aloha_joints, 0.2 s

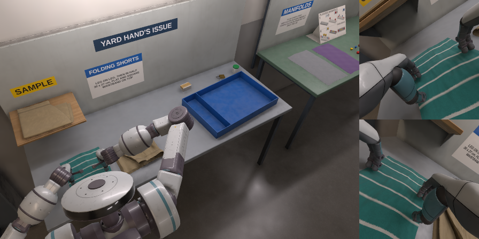R joints 128 46 -120 125 -140 64 -82, 657 -110 854, 0 5 -100, 100 0 0, 49, tips 22 23 153, 30 93 155, 6 93 154. L joints 73 41 -54 124 30 -90 62, 662 94 855, 0 -5 -100, -100 1 0, 51, tips 21 -23 154, 30 -94 155, 6 -93 154. Torso joints 410. Base. Camera -400 28 2328, 57 -38 -73, -53 -85 2
[1.269, 0.721, -0.940, 2.167, 0.522, -1.564, 1.082, 0.42, 0.021, -0.023, 0.154, 0.030, -0.094, 0.155, 0.006, -0.093, 0.154, 2.241, 0.800, -2.091, 2.188, -2.435, 1.117, -1.430, 0.42, 0.022, 0.023, 0.153, 0.030, 0.093, 0.155, 0.006, 0.093, 0.154, 0.410, 0.000, 0.000, 0.000]

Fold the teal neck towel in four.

[1.259, 0.721, -0.944, 2.160, 0.510, -1.550, 1.081, 0.42, 0.021, -0.023, 0.154, 0.030, -0.094, 0.155, 0.006, -0.094, 0.155, 2.228, 0.799, -2.094, 2.183, -2.452, 1.113, -1.423, 0.42, 0.022, 0.023, 0.153, 0.030, 0.093, 0.155, 0.006, 0.093, 0.155, 0.411, 0.000, 0.000, 0.000]
